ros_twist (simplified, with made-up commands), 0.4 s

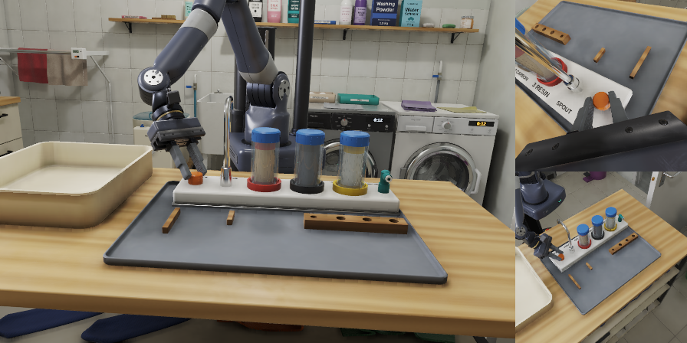R 507 -270 65, 59 34 -73, 50 -86 1, 29. Camera 1370 -335 318, -93 22 -28, 22 98 3

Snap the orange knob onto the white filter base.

twist: {linear: {x: -0.002, y: -0.003, z: 0.000}, angular: {x: 0.00, y: 0.00, z: 0.00}}
gripper: {position: 0.041}
